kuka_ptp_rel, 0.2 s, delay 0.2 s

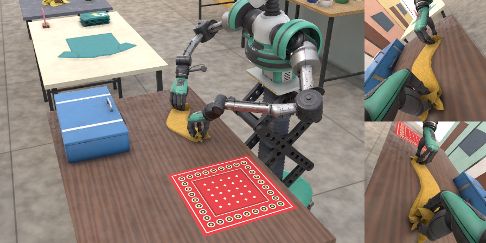R joints 43 61 -61 119 64 -45 -7, 418 -115 17, 3 4 -100, 54 84 5, 16, tips 15 26 124, 21 58 126, 4 57 125, -12 53 122, -28 57 109. L joints 41 59 -54 110 82 -49 -32, 441 137 18, 3 -7 -100, -39 92 -8, 6, tips 14 -30 125, 21 -48 125, 4 -53 126, -13 -54 121, -28 -51 109. Torso joints 255. Base. Camera 1061 1547 960, -31 -81 -50, -93 37 -2

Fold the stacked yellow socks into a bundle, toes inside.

R: PTP_REL {A1 0.13, A2 -0.49, A3 -0.06, A4 -0.37, A5 -0.13, A6 -0.16, A7 0.03}
R: GRIP(0.0)
R: SET_thumb({thumb_x 0.2, thumb_y 3.0, thumb_z 0.1})
R: SET_index({index_x 0.5, index_y -3.2, index_z -0.4})
R: SET_middle({middle_x 0.0, middle_y -2.8, middle_z 0.0})
R: SET_little({little_x 0.4, little_y -1.4, little_z 0.1})
L: PTP_REL {A1 0.03, A2 -0.06, A3 -0.01, A4 -0.05, A5 -0.03, A6 -0.04, A7 0.02}
L: GRIP(0.0)
L: SET_thumb({thumb_x 2.1, thumb_y -20.5, thumb_z -7.7})
L: SET_index({index_x -1.5, index_y 10.6, index_z -4.6})
L: SET_middle({middle_x 0.9, middle_y 3.8, middle_z -2.6})
L: SET_ring({ring_x 0.0, ring_y 1.2, ring_z 0.0})
